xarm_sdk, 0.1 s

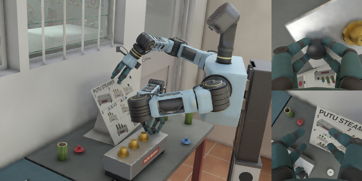R 534 -78 346, 55 13 -82, 22 -98 0, 46, tips 19 -31 131, 19 31 131, -19 31 131, -19 -31 131. L 333 -34 119, 0 0 -100, 66 75 0, 24, tips 19 19 131, 19 -21 131, -19 -19 131, -19 19 131. Base. Camera 120 1395 826, 20 -92 -33, -97 -23 7
right.set_servo_cartesian([534.1, -77.8, 346.2, -180.0, -34.5, 12.8])
right.set_gripper_position(353)
right.move_thumb(18.9, -31.2, 131.1)
right.move_index(18.6, 31.4, 130.7)
right.move_middle(-18.6, 31.3, 131.0)
right.move_ring(-18.6, -31.0, 131.0)
left.set_servo_cartesian([332.5, -33.7, 119.2, 180.0, 0.0, 138.9])
left.set_gripper_position(180)
left.move_thumb(18.6, 18.7, 131.0)
left.move_index(18.6, -21.1, 131.0)
left.move_middle(-18.6, -19.1, 130.9)
left.move_ring(-18.6, 19.2, 131.4)
base.move(0.0, 0.0, 0.0)

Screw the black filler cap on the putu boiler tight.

right.set_servo_cartesian([533.9, -78.3, 346.3, -180.0, -34.5, 12.8])
right.set_gripper_position(350)
right.move_thumb(19.0, -31.1, 131.2)
right.move_index(18.6, 31.3, 130.7)
right.move_ring(-18.6, -30.6, 131.0)
left.set_servo_cartesian([332.2, -34.0, 119.2, 180.0, 0.0, 104.8])
left.set_gripper_position(14)
left.move_thumb(18.6, 1.9, 123.4)
left.move_index(18.6, 6.0, 118.9)
left.move_middle(-18.6, 6.1, 118.9)
left.move_ring(-18.6, -8.3, 118.3)
